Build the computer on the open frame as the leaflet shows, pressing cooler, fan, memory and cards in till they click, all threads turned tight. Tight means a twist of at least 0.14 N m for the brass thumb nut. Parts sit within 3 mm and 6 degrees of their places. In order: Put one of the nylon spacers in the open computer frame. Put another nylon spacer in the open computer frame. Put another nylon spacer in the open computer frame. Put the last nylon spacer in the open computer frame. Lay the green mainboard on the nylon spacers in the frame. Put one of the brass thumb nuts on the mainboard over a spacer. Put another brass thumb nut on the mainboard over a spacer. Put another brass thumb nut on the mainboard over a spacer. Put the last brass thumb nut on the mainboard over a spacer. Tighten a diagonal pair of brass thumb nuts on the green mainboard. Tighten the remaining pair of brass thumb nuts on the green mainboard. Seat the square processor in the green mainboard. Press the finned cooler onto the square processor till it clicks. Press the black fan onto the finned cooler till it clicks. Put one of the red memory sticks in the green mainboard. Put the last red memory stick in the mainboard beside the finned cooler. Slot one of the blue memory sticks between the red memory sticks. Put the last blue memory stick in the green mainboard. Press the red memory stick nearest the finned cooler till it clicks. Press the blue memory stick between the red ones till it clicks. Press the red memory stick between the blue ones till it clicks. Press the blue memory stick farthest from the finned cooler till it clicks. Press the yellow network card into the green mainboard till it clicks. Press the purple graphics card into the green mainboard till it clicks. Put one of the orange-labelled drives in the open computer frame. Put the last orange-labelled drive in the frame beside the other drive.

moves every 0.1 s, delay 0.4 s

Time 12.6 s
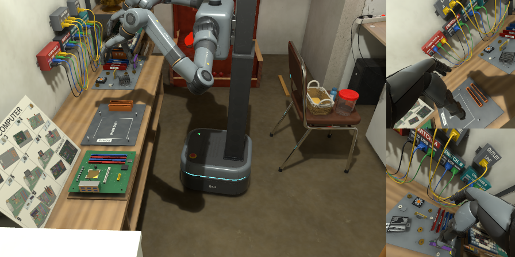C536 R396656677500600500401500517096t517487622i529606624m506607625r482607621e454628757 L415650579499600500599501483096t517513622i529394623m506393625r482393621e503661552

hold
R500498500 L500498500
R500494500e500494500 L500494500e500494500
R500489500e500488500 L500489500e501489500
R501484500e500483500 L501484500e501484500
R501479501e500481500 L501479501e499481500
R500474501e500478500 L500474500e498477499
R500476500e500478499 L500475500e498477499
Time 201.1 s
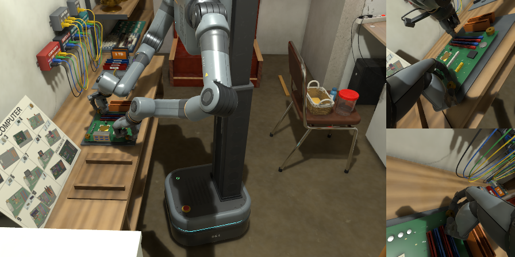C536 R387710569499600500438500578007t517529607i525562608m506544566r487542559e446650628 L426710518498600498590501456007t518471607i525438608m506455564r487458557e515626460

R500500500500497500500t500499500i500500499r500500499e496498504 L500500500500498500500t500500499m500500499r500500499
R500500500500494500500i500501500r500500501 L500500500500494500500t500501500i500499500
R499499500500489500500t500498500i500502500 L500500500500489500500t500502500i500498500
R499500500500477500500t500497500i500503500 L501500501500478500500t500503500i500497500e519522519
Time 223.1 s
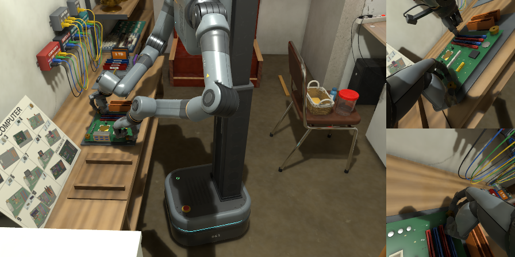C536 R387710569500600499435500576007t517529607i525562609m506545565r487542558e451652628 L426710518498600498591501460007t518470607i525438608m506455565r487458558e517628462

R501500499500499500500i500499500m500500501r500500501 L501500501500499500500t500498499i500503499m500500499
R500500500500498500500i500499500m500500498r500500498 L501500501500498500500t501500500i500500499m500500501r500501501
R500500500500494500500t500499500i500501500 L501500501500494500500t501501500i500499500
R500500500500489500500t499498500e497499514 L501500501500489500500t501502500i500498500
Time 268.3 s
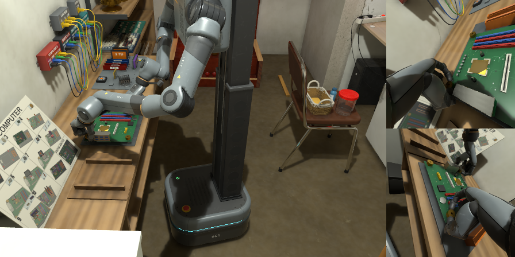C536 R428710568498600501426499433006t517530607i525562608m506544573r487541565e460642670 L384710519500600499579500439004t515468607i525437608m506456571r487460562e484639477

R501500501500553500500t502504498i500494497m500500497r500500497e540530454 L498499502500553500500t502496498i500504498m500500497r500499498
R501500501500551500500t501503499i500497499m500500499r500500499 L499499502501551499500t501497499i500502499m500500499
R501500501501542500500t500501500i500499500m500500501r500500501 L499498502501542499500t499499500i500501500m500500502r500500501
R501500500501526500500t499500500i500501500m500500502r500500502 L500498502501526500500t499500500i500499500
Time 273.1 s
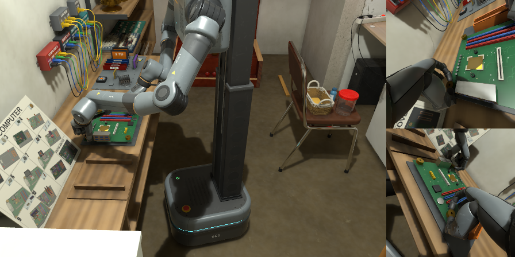C536 R428710568499600500409499459006t516531607i525563609m506544567r487541559e468648666 L384710519499600498556499417006t517469607i525437609m506456566r487459558e476634475

R501499500501501500500t500499500i500502500 L500499501500501499500t499501500i500498500
R500500500500479500500t500498500i500503500e486493523 L501500499499479499500t499502500i500497500
R499500500500460500500t500497500i500503500 L501501498499460500500t500503500i500497500
R499500500500450500500t501502499i500498499m500500508r500500508e465477549 L502502498500450500500t501498499i500502499m500500509r500500509
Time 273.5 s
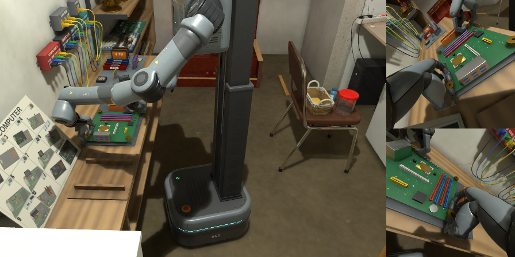C536 R429710569500600500404500527008t517529608i525563609m506545566r487541558e482657647 L383710520498600500491499400007t518470607i525437609m506456565r487459557e459628486

R499499500500449500500t502508498i500493498m500500506r500500506 L502501499500448500500t501491498i499508497m500500507r500500507e549522482
R499499499499453500500t501502500i500499500m500500506r500500506 L501500500500453501500t501497500i500503500m500500507r500500507
R500499497499460499500t501507497i499494497m500500501r500500501 L500499499501460501500t501494498i500506497m500500501r500500501e536523504
R500499499500475499500t502512495i499489494m500500497r500500497 L500499499501474501500t503488495i499511494m500500497r500500497
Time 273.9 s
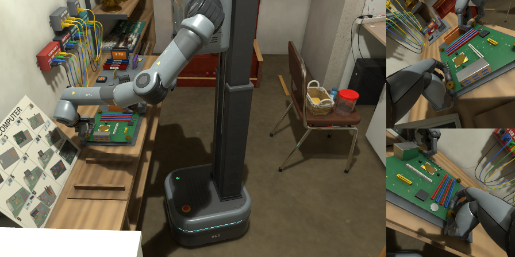C536 R428710568499600501400499503011t516528608i526566609m506544567r487540559e478655654 L383710520499600498515499401011t516472607i526434609m506456566r487459558e465629481

R499499500500496500500t502515493i499487493r500500497 L500500500500495501500t503486493i499513492r500500497
R500499500500517500500i499487493m500500497r500500497 L499500500499516501500t503487494i499513493m500500497r500500497
R500500500500534500500t501510496i499490496m500500497r500500497e529524480 L499500500499534500500t501491497i499509496m500500497r500500497
R500500501500546500500t502505498i500495498m500500497 L499500501500545500500t501496498i500505498m500500497
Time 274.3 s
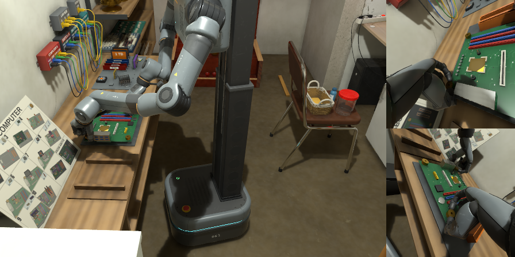C536 R428710568498600500421499438007t517530607i525563608m506544574r487540566e462643670 L384710519500600499574499433006t517469607i525437608m506456574r487460566e483638477

R500500502500552500500t502504498m500500497r500500497e539529458 L499500502500551500500m500500497r500500497
R501500502500551500500t501503499i500497499 L499499502500551500500t501497499i500503499
R501500501500544500500t500501500i500499500m500500501r500500501 L499498502500545500500t500499500i500501500m500500501r500500501
R501500501500531500500t499500500i500501500m500500502 L500498502500531499500t499500500i500499500m500500502
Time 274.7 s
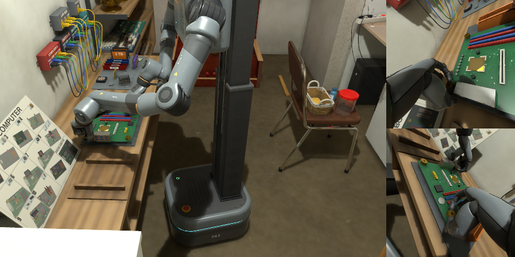C536 R428710568499600500412499453005t516532607i525563608m506544570r487540562e467647667 L384710519499600498562499421005t517468607i525437608m506456570r487460562e479635476

R501500501501509500500t499499500i500502500 L500499502500509499500t499501500i500499500
R500500501501487500500t500499500i500502500e490496515 L500499501500488499500t499501500i500498500
R499500500500465500500t500498500i500503500 L500500499500467500500t500502500i500497500
R499500499500452500500t502501500i500499500m500500506r500500506 L501501498499453500500t501499500i500501500m500500506r500500506
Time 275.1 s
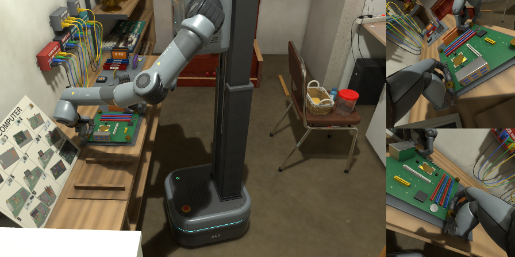C536 R429710568500600500403500523006t517530608i525562609m506544567r487540559e482657648 L384710520498600499496499400006t517469607i525437609m506456567r487460559e461629485

R499500499500449500500t502504499i500497499m500500505r500500505e462474548 L502501498500449500500t501495499i499504499m500500505r500500505
R499499499500450500500t502509497i500492497m500500502r500500502 L502501500501450500500t502488496i499511496m500500501r500500502e546523490
R499499498499456499500t502515494i499488494m500500497r500500497 L501500500501457501500t503482492i499516491m500500497r500500497
R500499498499467499500t502515493i499487493 L500500499500467501500t503483492i499515491
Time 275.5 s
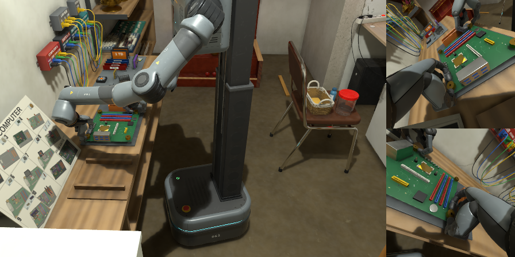C536 R428710568499600501400499510009t516529608i526565609m506544569r487540561e479656652 L383710520499600499509499400009t516471607i526435609m506456569r487459561e464630482

R500499499499487499500t502515493m500500497r500500497 L499499499500487501500t504485494i499513493m500500497r500500497
R501499499500508500500t502514494i499488494m500500497r500500497 L499500500500508501500t504487494i499512494m500500497r500500497
R501499499500528500500t502512495i499489495m500500497e525520484 L499500500500528500500t503490495i499510495m500500497e477484495
R501500500500542500500t502508496i500493496m500500497r500500497 L499500500499542500500t503493497i500508496m500500497r500500497
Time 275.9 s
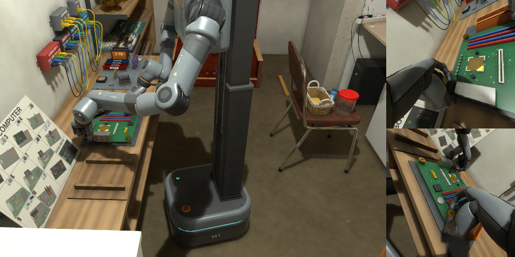C536 R428710568498600501418499443006t517531607i525563608m506544572r487540564e463644669 L384710519500600499571499430005t516469607i525438608m506456572r487460564e482638477

R501500500500550500500t502506497i499494497m500500497e541530460 L498500501499550500500t502495498i499505497m500500497
R501500500500553500500t502504498i500496498r500501498 L498499502500552500500t502497499i500504499r500499498
R501500500500548500500t501502499i500498499m500500499r500501500e531521452 L499499502501548500500t500498499i500502499m500500499r500499500
R501500500500538500500t500501500i500500501m500500502r500500501 L500499502501538499500t499500500i500501500m500500502r500500501
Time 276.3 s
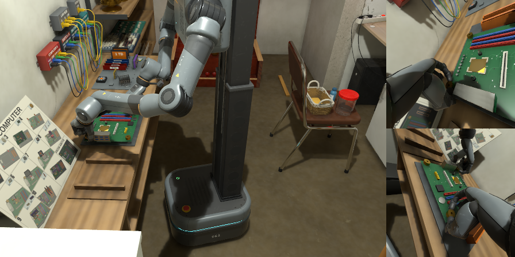C536 R428710568499600500415499447005t516531608i525563609m506544568r487540560e465645668 L384710519499600499567500426005t516468607i525437609m506456568r487460560e481637476

R501499500500519500500t500499500i500501500r500499502 L500499502500519499500t499500500i500499500r500501502
R500499500501497500500t500499500i500502500 L500499501500497500500t499501500i500498500
R499500500501475500500t500498500i500503500 L500500500500475500500t499501500i500497500
R499500500500457500500t501500500i500499500m500500506r500500504e472483545 L501501498500457499500t501500500i500501500m500500506r500500505
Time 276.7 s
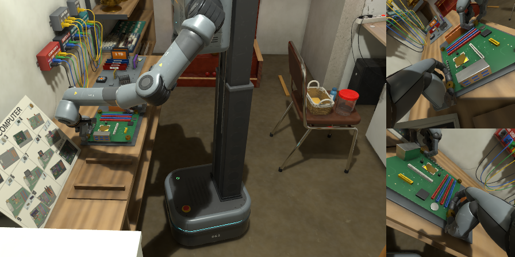C536 R429710568499600500401499516006t516531608i525563608m506544565r487541558e481656650 L384710520498600499502499400006t517469607i525437609m506456565r487459558e463630484

R499500500500449500500t502503499m500500507r500500507 L501501498500450499500t502497499i500503499m500500507r500500506
R499499500500450500500t502508497i499493497m500500504r500501504e460471545 L501501500500450500500t502491497i499508497m500500503r500499503e546520485
R499499499499455499500t502513495i499490495m500500498r500501499 L501500500500455501500t502486494i499513494m500500498r500499498e543526498
R500499497499462499500t501513495i499489495r500500497 L501499499500462501500t502484494i499513494r500500497
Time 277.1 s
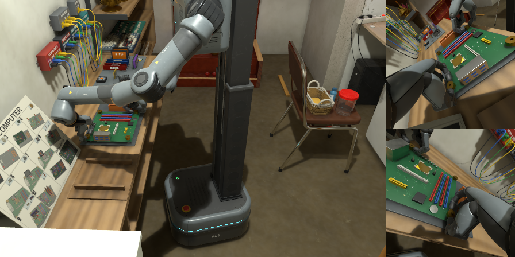C536 R428710568499600501401499517009t516529608i526565609m506544567r487540560e481657650 L383710520498600499502499400009t516471608i526435609m506456567r487460560e462630484

R500499498500478500500i499489495m500500497r500500497 L500499499500478501500t503486494i499512494m500500497r500500497
R500499499500499500500m500500497r500500497 L499500499500499501500t503488495i499511494m500500497r500500497
R501499500500521499500t503510496i500491496m500500497 L499500500500521500500t503491496i499508495m500500497
R501500500500538499500t503508496i499493496m500500497r500500497e534526477 L499501500499538500500t503493497i500506497m500500497r500500497
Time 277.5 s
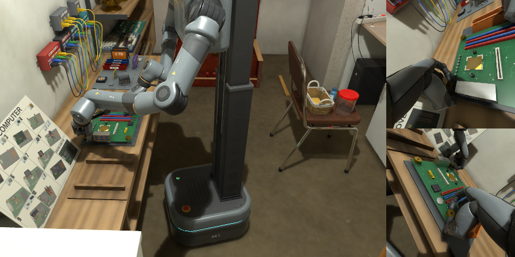C536 R428710568499600501415499447006t517531607i525563608m506544572r487541564e465646668 L384710519500600499567499426006t516470607i525437608m506456572r487459564e481637477

R501500500500548500500t503505497i500495497m500500497 L498500501499547500500t503495498i500504498m500500497
R501500500500553501500t503503498i500497498m500500497r500501497 L499500502500552500500t502496498m500500497r500499498
R501500500500551500500t502503499i500498499m500501498e535523450 L499499503501551500500m500499498
R502499500500543500500r500501499 L500499503501544499500m500499498r500499499
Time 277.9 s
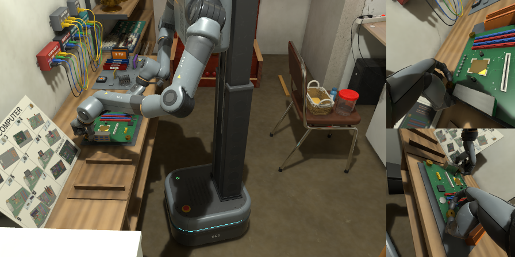C536 R428710568499600500418499442005t515531608i525563609m506544568r487541561e464645669 L384710519499600499571500430005t516469607i525437609m506456568r487459560e482638477

R501499500501531500500t502505499i500497499r500501500 L500498502500531499500m500499499r500499499
R501500500501516500500t502505498r500501500 L500498502500516499500t500494498
Ri500496498m500500499
Rr500501499
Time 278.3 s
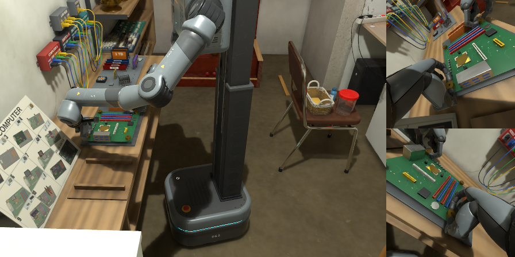C536 R429710568500600500401500510007t516530607i525563608m506544565r487541557e480656652 L384710520498600499508499400007t518470607i525437609m506456564r487458558e464630482

Rt502504499i500497499
R500499500t501502499i500498499 L500499501t500496499i500503499
R500499500500499500500t500501500i500499500r500499501 L500499501500499500500t500499500i500501500
R499499501500496501500t500499500i500501500m500500501 L500499501500495500500t500501500i500499500
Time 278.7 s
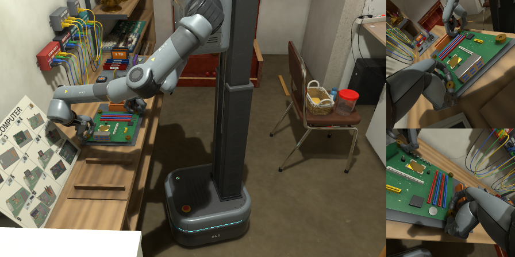C536 R429710568500600500407500537007t516531607i525563608m506545564r486542557e485658643 L384710520499600499481499402007t518470607i525437609m506455563r486457557e456627489

R499499501500490501500t500498500i500502500 L500499501500490500500t500502500i500498500
R499500500500480500500t500498500i500503500e487494523 L500500500500481500500t500502500i500497500
R498500500500464499500t500497500i500503500 L500501499500465500500t500502500i500497500
R498500500500452500500t501501500i500499500m500499511r500498509e467480549 L501502497499452500500t500498499i500502499m500501511r500502510
R500500500500450500500t502508497i500493497m500499509r500498508 L502501498500449501500t501492497i500508497m500501510r500502509e549519478
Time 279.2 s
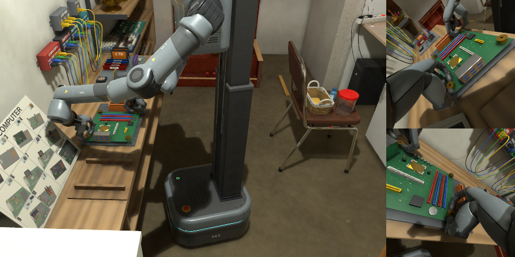C536 R429710569499600501406499534008t516530608i525564609m506545564r487542557e484658644 L383709520499600499484499401009t517471608i525437609m506455563r486457557e457628489

R500499500500452500500t503518493i499485493m500500504r500499504 L502500499501452501500t500497500i500503500m500500509r500501508e548526494
R498499500499459499500t504524487i499480488m500500497r500501498 L501499499501459501500t501494498i500505498m500500502r500500502
R498499500499471499500t503520490i499483490r500500497 L501499499500471501500t502488495i499511494m500500497r500500497
R498499500500491500500m500500497r500500497 L500500500500491501500t503484492i499515491r500500497
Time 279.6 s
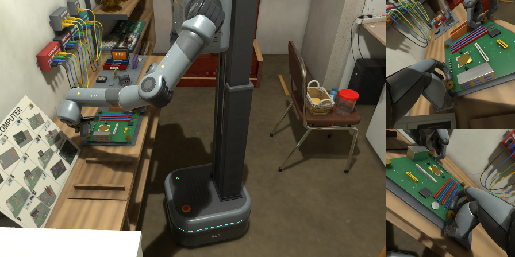C536 R428710568499600501401499487011t516527608i526566609m506544567r487541559e475653659 L383710519500600498531498405011t517473608i526434609m506456566r487458559e469632479

R499499500500512500500t503518491i499484491m500500497r500500497 L500500500499512500500t503487494i499514492m500500497r500500497
R499500500500533500500t503516492i499485492m500500497e528522481 L500501501499532500500i499514493m500500497r500500497
R499500501500546500500t503513493i499487493m500500497r500501497 L499501501499546500500t502490496i499512494m500500497e461479502
R499500502500553500500t504511494i499489494m500500497 L499500502500552500500t502491497i499510495m500500497r500500497
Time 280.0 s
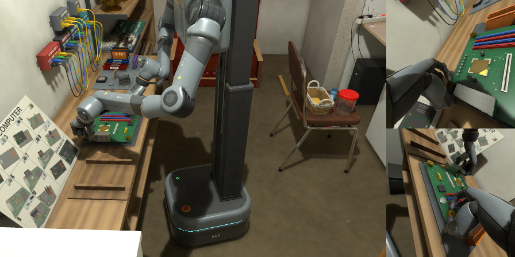C536 R428710568499600500425499433006t517531607i525563608m506543570r487541562e461642671 L384710519500600499579500438006t517469607i525437609m506456573r487459565e485641478

R499500502500553500500t503508496i500492496m500500499 L500500503500552499500t501494498i499507497
R500500502500545500500t500503499i500497499m500500501r500500501e528518454 L500499503500544499500t500498499i500503499m500500501r500500501
R501500502500532500500t499500500i500501500m500500502r500499502 L500499502500532500500t500501500i500499500
R500500502500510500500t499500500i500502500 L500499502500511500500i500498500
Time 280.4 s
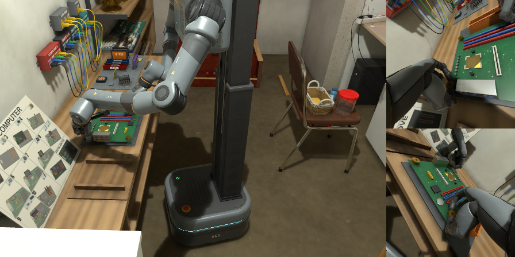C536 R429710568499600500405499467005t516531607i525563608m506544566r487541559e471650664 L384710519499600498548499412006t517469607i525437609m506456569r487459561e475635477

R500500501500489499500t499499500i500503500 L500499501500490500500t500502500i500497500
R499500500500468500500t500498500i500503500e480489534 L501500499499468500500t500502501i500497500
R499500499500453500500t502501500i500498501m500500508r500500507 L501501497499454500500t501500500i500502500m500500506r500500505
R499499499500448500500t503507498i500495499m500500507r500500506e462475549 L501501497500449500500t501495498i500505498
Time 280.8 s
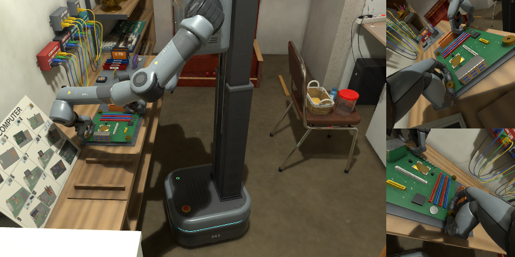C536 R429710568499600500405499532007t516530608i525563608m506544566r487541559e484658645 L384710520499600500487500401007t517470607i525437609m506456568r487459561e459629488

R500499499500450499500t503515494i499488495m500501503r500500502 L501501499500451501500t502487495i499511495m500500502r500500501
R500499499500456499500t503522489i499483490m500500497r500500497 L501500500501457501500t503482492i499516491m500500497r500500497
R499499498499464500500t502518491i499485491e465474523 L500499499501465501500t502485494i499514493
R500498499499481500500t503516492i499486492m500500497r500500497 Lm500500497r500500497
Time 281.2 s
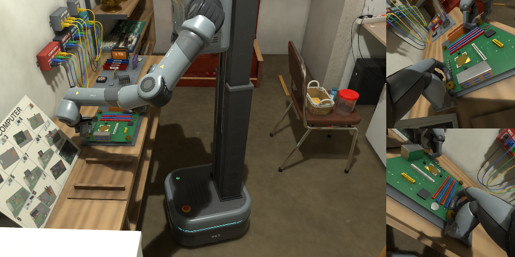C536 R428710568499600501400499494010t516528608i526566608m506543568r487540561e477654657 L384710519500600498525498403010t517472608i526434609m506457570r487460562e469632480

R500499499499503499500t503515494i499488494m500500497r500500497 L499499500500503501500t503487494i499514493m500500497r500500497
R500499499500523499500t502512495i499490495m500500497 L499500500500524501500t503488495i499512494m500500497
R500499500500539500500t502507497i499494497m500500497r500501497 L499501501500540500500t502491496i499510495m500500497r500499497
R500500500500548500500t502504498i500497498m500500497e541529463 L499500501500548500500t501494497i499507496m500500497
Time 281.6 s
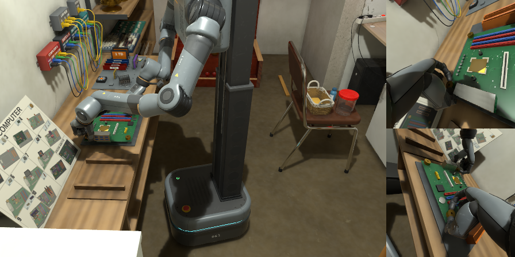C536 R428710568498600501423499436005t516531607i525562608m506543570r487540562e462643670 L384710519500600499577499436005t517468607i525437608m506457571r487460563e483638477

R501500501500552500500m500500497r500501498 L499500502500552500500t501496498i500505497m500500497r500499498
R501499501500549500500t501502499i500499499m500500499r500500499e532521451 L499499503500549500500t501498499i500503499m500500499r500500499
R501499500500540500500t500501500i500500501m500500502r500499501 L500498502501540500500t500499500i500500501m500500502r500501501
R501499499501522500500t499500500i500501500 L500498502500523499500t500501500i500499500
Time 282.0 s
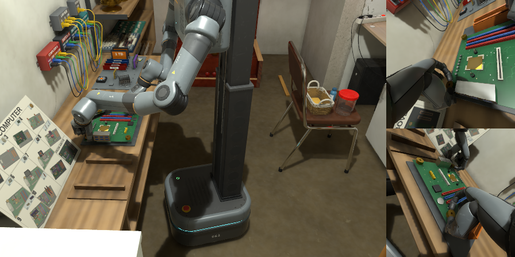C536 R428710568499600500408499460005t516532608i525562608m506544567r487541559e470649665 L384710519499600498556499417005t517468607i525437609m506456567r487459559e476633475

R500500499501500500500t500499500i500502500 L500499501500501499500i500498500
R499500500500478500500t500498500i500503500 L500500500499479500500t500502500i500498499
R499500500500459500500t500497500i500503500e474485544 L501501499499460500500t499502501i500497500
R499500499500450500500t502503499i500499500m500500508r500500508 L502501498500450500500t500499500i500502500m500500508r500500508
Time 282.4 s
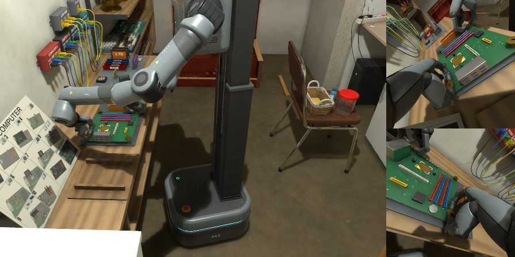C536 R429710569500600500404500527006t516530608i525563608m506544565r487541557e484657647 L384710520498600500491500400006t517469607i525436609m506456566r487459558e459628485

R499500499500449500500t503509497i500493498m500500507r500500507e461473547 L502501499500449500500t501493498i499507498m500500506r500500506e548522483
R500499500499452500500t503517493i499486494m500500503r500501503 L501501500501452500500t502485494i499514494m500500502r500499502
R499499500499460499500t504523489i499482490m500500497r500500497 L500500499501460501500t503482492i499516491m500500497r500500497e536524504
R499499499500474499500t503519491i499484491r500500497 L499499499500474502500t503486494i499513493r500500497
